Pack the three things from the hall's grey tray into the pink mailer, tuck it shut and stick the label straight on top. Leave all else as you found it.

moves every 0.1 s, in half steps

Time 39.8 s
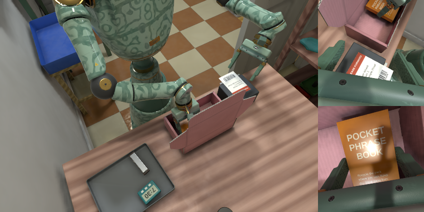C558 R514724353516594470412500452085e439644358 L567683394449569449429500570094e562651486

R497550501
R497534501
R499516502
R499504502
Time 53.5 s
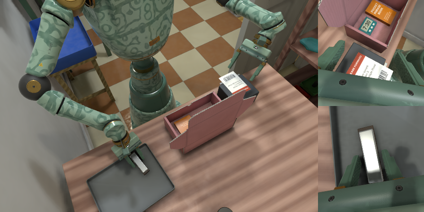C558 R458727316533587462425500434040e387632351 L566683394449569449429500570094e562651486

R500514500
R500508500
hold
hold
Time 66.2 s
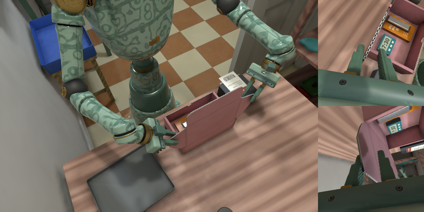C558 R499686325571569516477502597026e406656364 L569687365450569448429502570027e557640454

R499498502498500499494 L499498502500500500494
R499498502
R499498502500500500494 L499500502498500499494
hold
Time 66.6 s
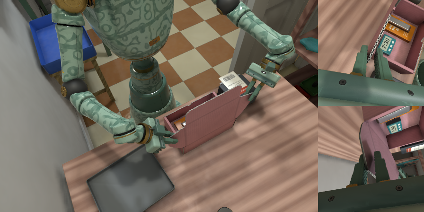C558 R499686325571569515477502597014e406656365 L569687365451569447429503570015e557640455

R500500500500500500495 L500498500500500500495
L500498500
R500500500500500500497 L499498502500500500497
hold
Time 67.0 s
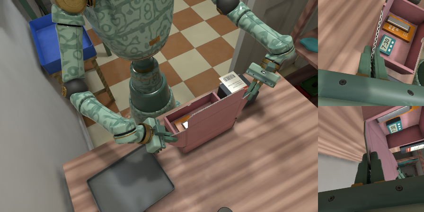C558 R499686325571569516476502597003e406656364 L569686365450569447429502570004e557640455

R498500499499502502497 L502500501500500500497
hold
hold
R498500499499500502504 L502500501500498500504
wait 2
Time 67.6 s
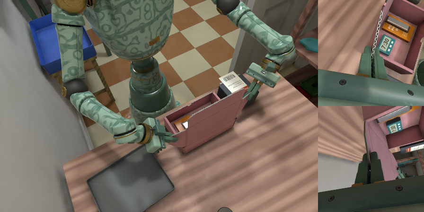C558 R499686325571569516476503597003e406656364 L568687365450569448429502570003e557640454

hold
hold
R497500505502518501500 L500502504500484500500
R495500511502534501500 L495502508500468500500
R496502514502538501500e476524535 L491502511500462500500
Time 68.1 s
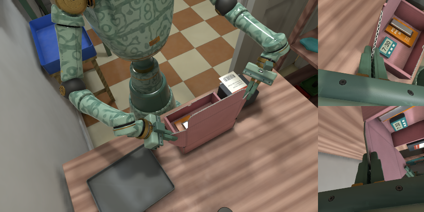C558 R499686327573569504492502600003e403658367 L567686366458569441419502559003e557645461

R498502515501536503500e484524533 L491502511502462501500
R499502513501536503500e490522531 L490502508502462501500
R501502513503536502500e496520533 L491502506502462501500
R501500513503536502500e506522535 L490502505502464501500
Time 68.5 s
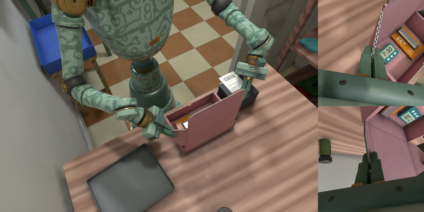C558 R499686329571569485520501598003e400664375 L565686367476569432406501534003e555654472

R503500514502536504500e514524537 L490502505502464501500
R506500513501536503500 L490502505502462501500
R507502511502536501500 L488504504502462501500
R507502511502536501500 L489504503502462501500
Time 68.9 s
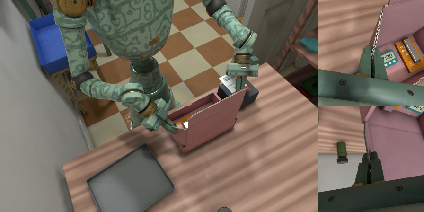C558 R499686332565569468543501590003e404669385 L562686368493569428401500511003e551659477

R509500513502536501500 L490504501502464501500
R509500513500534500500 L490504501500464500500
R509502513498534499500 L489504503497462498500
R507502516497534498500 L486506503495462497500
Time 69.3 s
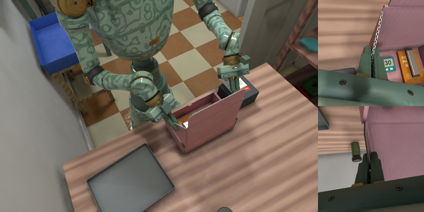C558 R501686335553567448569501572003e413674397 L559686368515567428402501480003e542665477

R505502518495534497500 L486506503492462497500
R505504518493534493500 L485508505490464496500
R505506518491532492500 L484510507489466495500
R503508518488530490500 L483512508484468495500
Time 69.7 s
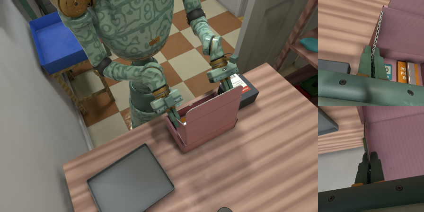C558 R502687338542561433584501554003e420676410 L555687369534561429410501457003e528671477

R501510522485528486500 L482514510480470494500
R498514522482524484500e489502540 L484518514476474492500
R493518522478518482500 L485520517471480489500
R491522522474510481500 L486524519469486485500
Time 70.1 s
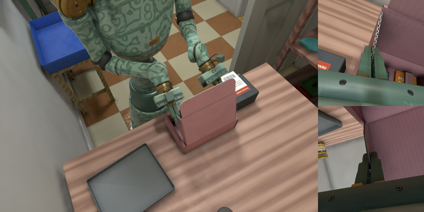C558 R502691344535542416593496537003e418676419 L551691372552542426420495440003e515675483

R486524522471506482500 L488524523470492484500
R486524519472500485500 L491524522471500482500
R485524517472494487500 L494522520475506480500
R484524511474486493500 L498522518481512478500
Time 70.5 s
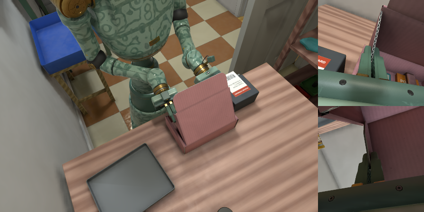C558 R500696348541519411591495541003e410676422 L549696377554518418417494444003e507676491

R484520507475482498500 L500520514486516477500
R488514504486488500500 L502514508494512487500
L501506503
hold
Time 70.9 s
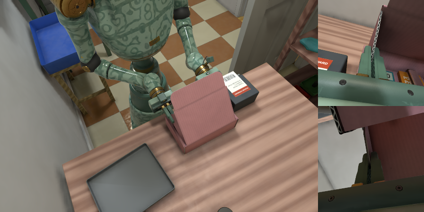C558 R498698348548510413588500548003e404676417 L549699378549510413413499450003e510676495

hold
hold
hold
L501502498501498498540
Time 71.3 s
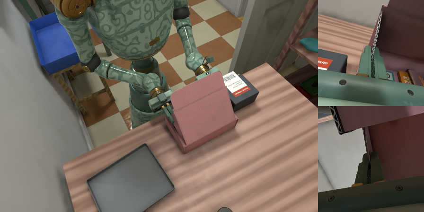C558 R498698348547510413588500548003e404676417 L549699378550510414413499450003e510676495

L501500498501498498540
L501500498502500501540
L500500500502500501522
L499500502500500500500
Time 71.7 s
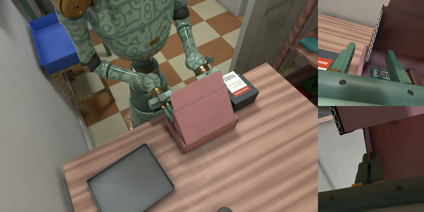C558 R498698348548510413588500548003e404676417 L550699378550511414414499450058e510676495

hold
L487496520500502500500
L468488555501506498500
L456478562505512496500
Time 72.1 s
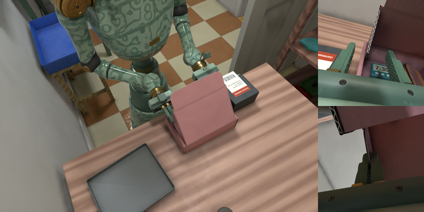C558 R498698348548510413588500548003e404676417 L545697386547511412412500453058e508676501

L458466537511518490500
L462456512514522485500
L463454495515526483500
L464454489516528482500
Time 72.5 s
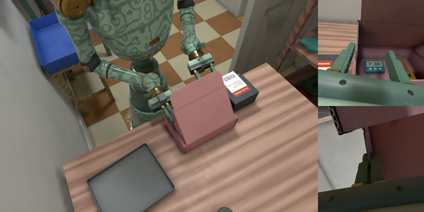C558 R498698349548510413588500548003e404676417 L537688388533516407406514469058e517674511

L464454489519528481500
L463454491519528481500
L463454491518528483500
L465454492518528483500
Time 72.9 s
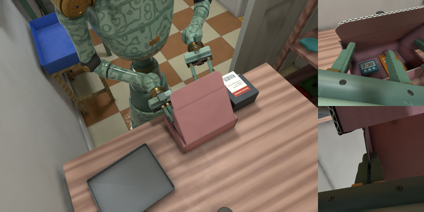C558 R498698349548510413588499548003e404676417 L528678386516526405405530492058e539668509

L465454492519528481500
L466454490519528481500e576456454
L465456488518526483500e567454445
L466456483520526484500e555456438
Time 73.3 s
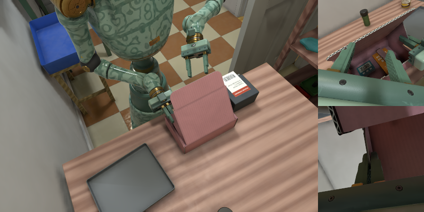C558 R498698349548510413588500548003e404676417 L521668384501538407411543516058e555659499

L467458477521526482500e546458427
L470462469522524481500
L471466460522522481500
L471468451523520479500
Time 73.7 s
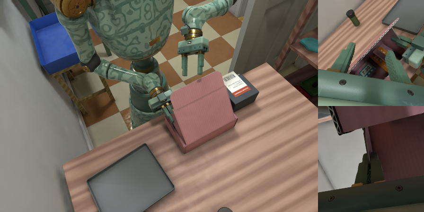C558 R498698349548510413588500548003e404676417 L514660377492552415423551539058e562650481

L474470444523520479500
L474474439523520479500
L477474438523518479500
L478486441524518477500
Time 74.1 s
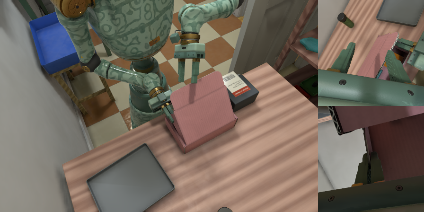C558 R498698349548510413588500548003e404676417 L510655365491566425438555556058e562637458

L479506444524518477500
L483526444523518479500
L486546447523518479500
L487550468518514483500
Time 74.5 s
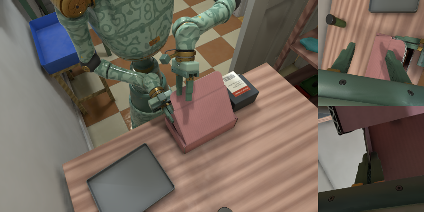C558 R498698349548510413588500548003e404676417 L506661353494579440457552573058e554629442

L486540503
L486536526
L485542531
L489550521500500500500
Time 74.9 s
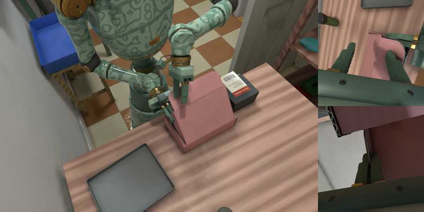C558 R498698349548509413588500548003e404676417 L502670357495581442460552576058e552632443

L494558510
L501556498
L507552488
L507522493
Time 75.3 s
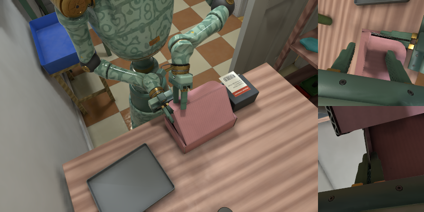C558 R498698349548510413588500548003e404676417 L502680356495582443460551576058e550637445

L500478504
L496462510
L500478504
hold
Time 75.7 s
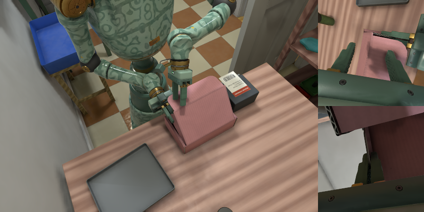C558 R498698349548510413588499548003e404676417 L502675358495582443460551576058e551636444

L500500500
hold
R499500497500500500526
L500500500
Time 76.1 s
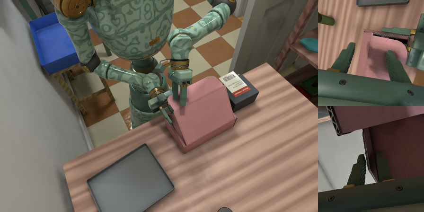C558 R498698348548510413588500548021e404676417 L502675358495582442460551576058e551636444

R500500500
hold
R488498523500502500500
R469494561500504500500
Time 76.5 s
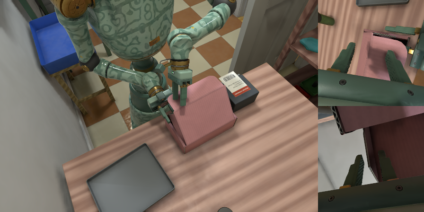C558 R496698352547510412588500547029e403676418 L502675358495582443460551576058e551636444

R458492575502500501500
R456490559500492504500e438484520
R459490531498482511500e428480488
R464490505498474515500e423476461
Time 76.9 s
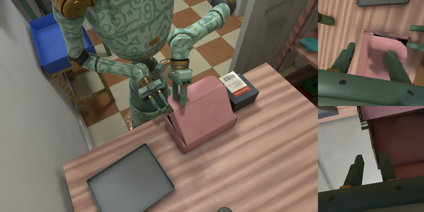C558 R486696363554513417583505555029e390672424 L502675358495582442460551576058e551636445

R466490490497470517500
R469490485497468517500
R477492481498468518500
R488496474497470519500
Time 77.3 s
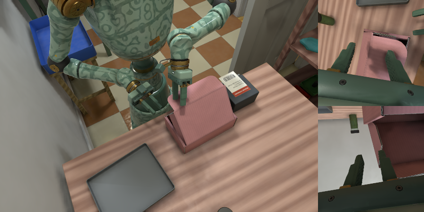C558 R481694359570521432566516573029e374665410 L502675358495582442461551576058e551636445

R505502463497468519500
R522508450498468518500
R533514440498468518500e515466386
R538516436498468518500e526462384
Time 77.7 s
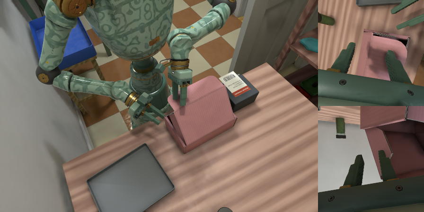C558 R486696348581530450544526586029e372658388 L502675358495582443460551576058e551636445

R539516435498468518500e534456389
R538516436497468519500
R538516436497470519500
R538516436500470519500
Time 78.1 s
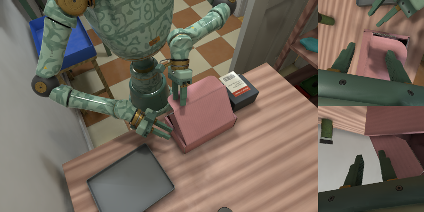C558 R495700334586540469519532593029e381648366 L502675358495582443460551576058e551636444

R536516435500468519500
R533514436497468519500
R536516442497468519500
R541518453497468519500
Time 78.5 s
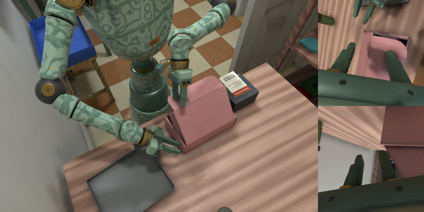C558 R503704321585552489491534594029e398636349 L502675358495582443460551576058e551636444

R545522467497468519500
R547526482497468519500
R549530493499470521500
R550532499499470521500
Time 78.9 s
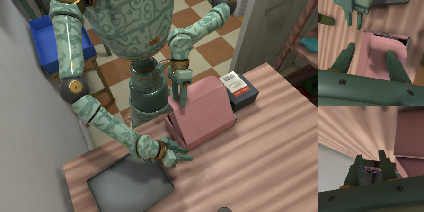C558 R512709317578562506467533589029e421632345 L502675358495582443460551576058e551636444

R538524500498476515500
R518510502
hold
hold
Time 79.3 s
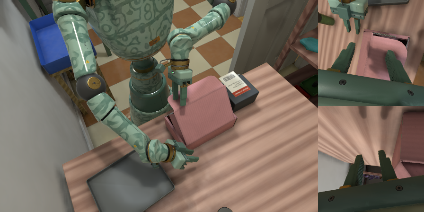C558 R518712317573567514455531584029e433633349 L502675358495582443460551576058e551636444

R498500499500500500500
hold
hold
R518504521500498500500
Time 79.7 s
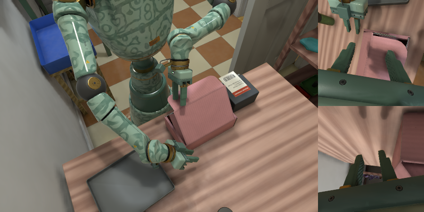C558 R518712318573567514455531584029e433633349 L502675358495582443460551576058e551636444

R532510539 L500502500
R523512538500498500500 L498512503498496499500
R507508526 L500526504498494499500
L499538502
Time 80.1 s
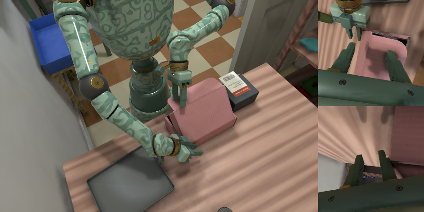C558 R522714324573567515454531583028e435634350 L501679358497581442459552575058e551637445

R498500503 L502548497
L504552493500500500500
L504554493
L503556495
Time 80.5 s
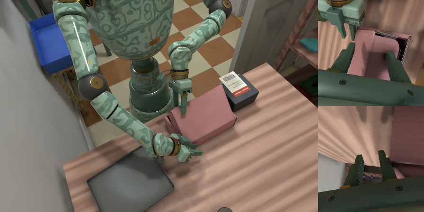C558 R522714325572567515454531583028e434634349 L502688357496582442458551575058e548641447

L500558500
L501550503
L501536503
L501530503
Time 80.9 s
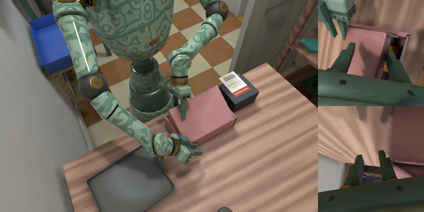C558 R522714325572567515454531583028e435634349 L502699358496582442458551575058e546646448

L498530503
L497528505
R499500502 L496526510
L499518506
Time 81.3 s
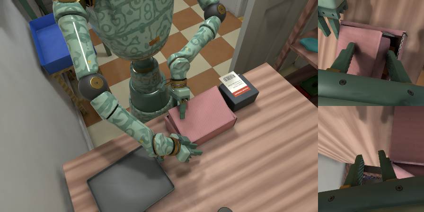C558 R522714325572567515454531583028e434634349 L501704359497581442459552575059e544648450

L501510503500500500497
L500504500502500501496
hold
L500502500
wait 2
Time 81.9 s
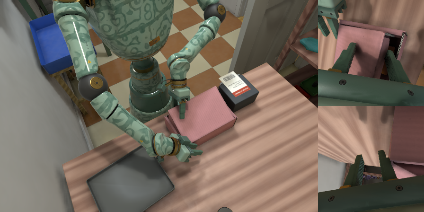C558 R522714325572567515454531583029e434634349 L501704359497581442459552575056e544649450

L500502507512500510506
L498504515525502520500
L498508515529504525500
L496516514531504526500
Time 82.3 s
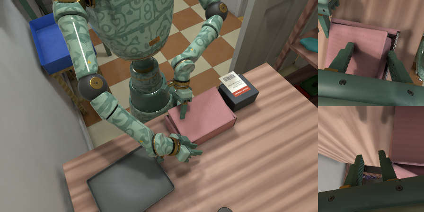C558 R522715325572567515454531583029e434634349 L500705361488586451456539581063e546646449

L498518511531502526500
L497520508531500526500
L499520506529500525500
L501518503528500527500
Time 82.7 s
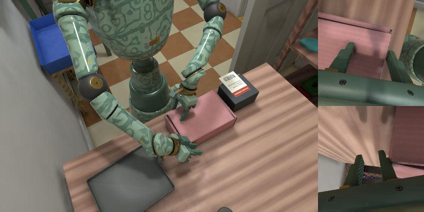C558 R522715325572567515454531583029e434634349 L500709363467591474452508587062e543644444

L502514501528500527500
L500510500527498524500
L500504500517498515500
hold
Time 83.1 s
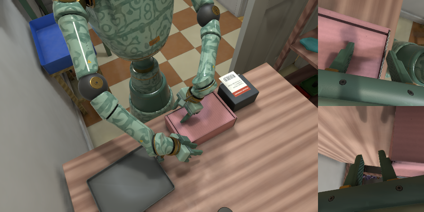C558 R522714325572567515454531583029e434634349 L500710363452587489452485587062e535642438

hold
R492464497502502501471 L501470506493500489500
R483432497503506502500 L505438515484500480500
R482436510508514505500 L517442530479496477500e582482547
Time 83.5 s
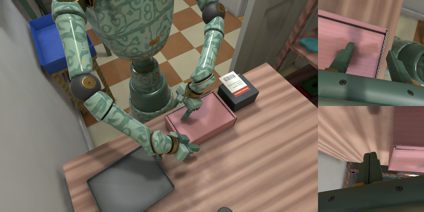C558 R520707324572568514456530585000e429627345 L501704364459590483452494587062e543641442

R489456529513520506500 L532470544478492475500
R495470537516524508500 L545490552478492475500
R496480540518528509500 L551500554480492476500
R495482542520528510500 L553504555480492476500
